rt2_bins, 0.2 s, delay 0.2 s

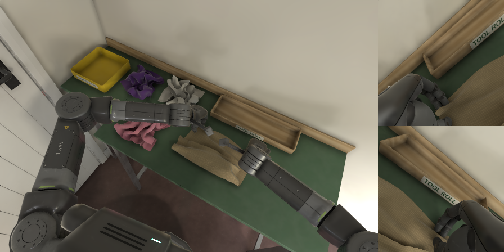R 579 -114 14, 1 -1 -100, 100 -6 1, 7, tips 16 39 122, 23 62 124, 6 61 123, -10 41 62, -21 39 56. L 602 110 15, 0 -1 -100, -100 9 0, 17, tips 15 -29 125, 24 -62 125, 7 -61 125, -10 -40 66, -21 -39 59. Base. Camera 164 -59 775, 47 23 -85, 49 -87 4

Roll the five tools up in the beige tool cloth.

0 128 128 128 128 128 128 252 128 129 128 128 126 128 128 127 128 128 128 127 127 128 127 128 128 128 128 128 128 248 128 130 128 128 128 128 128 128 128 128 128 126 128 128 128 128 128 128
